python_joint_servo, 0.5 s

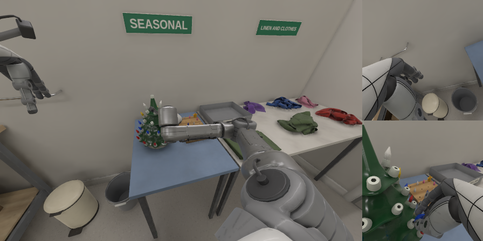R joints 43 62 -46 130 27 -113 137, 623 -346 170, 46 8 -89, 30 -95 7, 4, tips 17 41 134, 26 63 135, 7 59 134, -11 46 62. L joints 105 51 -58 86 -102 96 -124, 628 72 444, 0 0 -100, -100 0 0, 104, tips 9 10 133, 25 -112 135, 6 -113 135, -11 -113 131. Torso joints 667. Base. Head -37 33. Camera 127 -55 585, 66 -51 -55, -61 -80 0
right.servo_j([0.758, 1.082, -0.804, 2.264, 0.472, -1.967, 2.392])
right.gripper.move(0.004)
right.move_thumb(0.017, 0.041, 0.134)
right.move_index(0.026, 0.063, 0.135)
right.move_middle(0.007, 0.059, 0.134)
right.move_ring(-0.011, 0.046, 0.062)
left.servo_j([1.833, 0.887, -1.019, 1.499, -1.772, 1.676, -2.159])
left.gripper.move(0.104)
left.move_thumb(0.009, 0.010, 0.133)
left.move_index(0.025, -0.112, 0.135)
left.move_middle(0.006, -0.113, 0.135)
left.move_ring(-0.011, -0.113, 0.131)
torso.move(0.667)
base.move(0.000, 0.000, 0.000)
head.move(-0.652, 0.575)

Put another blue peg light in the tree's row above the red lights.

right.servo_j([0.752, 1.070, -0.817, 2.247, 0.453, -1.953, 2.393])
right.gripper.move(0.000)
right.move_thumb(0.015, 0.049, 0.132)
right.move_index(0.025, 0.057, 0.133)
right.move_middle(0.007, 0.057, 0.133)
right.move_ring(-0.011, 0.046, 0.061)
